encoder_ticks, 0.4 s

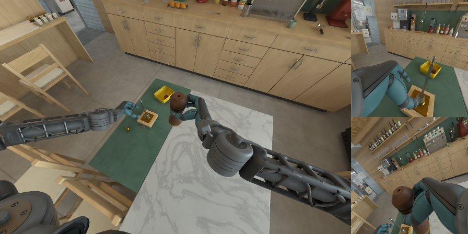R joints 85 33 -83 128 31 -56 139, 444 125 342, 7 89 -46, 100 -8 0, 46, tips 14 16 124, 21 77 125, 4 77 125, -12 73 122. L joints 55 98 -85 129 15 -34 132, 469 394 104, 42 -45 -79, -74 -67 -1, 32, tips 15 -14 125, 15 -79 125, 6 -43 74, -10 -40 66. Torso joints 387. Base. Head 25 59. Camera 221 29 675, 47 22 -86, 43 -90 0
3017,2419,1108,3508,2399,1407,3632,46,14,16,124,21,77,125,4,77,125,-12,73,122,2670,3161,1081,3512,2220,1657,3546,32,15,-14,125,15,-79,125,6,-43,74,-10,-40,66,387,0,0,2048,2334,2720

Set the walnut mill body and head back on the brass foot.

3018,2419,1109,3508,2400,1407,3631,32,16,33,121,21,68,124,5,71,124,-12,70,121,2670,3162,1083,3512,2225,1659,3542,38,15,-8,125,17,-88,127,6,-45,87,-10,-40,66,387,0,0,2048,2334,2720
